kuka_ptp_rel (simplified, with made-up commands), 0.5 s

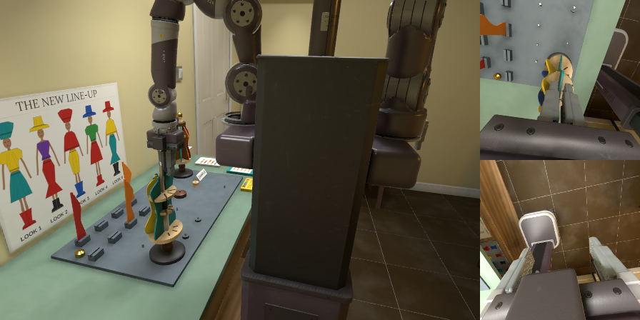R joints 21 -5 45 115 0 25 -21, 303 -279 350, 0 0 -100, 0 -100 0, 94. L joints 106 5 48 121 -1 6 76, 0 404 284, 0 0 -100, 0 -100 0, 10. Torso joints 883. Base. Camera -712 -6 621, 90 24 -35, 26 -96 2

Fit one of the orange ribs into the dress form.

R: PTP_REL {A1 -0.15, A2 -0.08, A3 -0.02, A4 0.07, A5 -0.06, A6 0.01, A7 0.20}
L: PTP_REL {A1 -5.40, A2 0.89, A3 -6.34, A4 -4.34, A5 0.76, A6 10.09, A7 4.69}
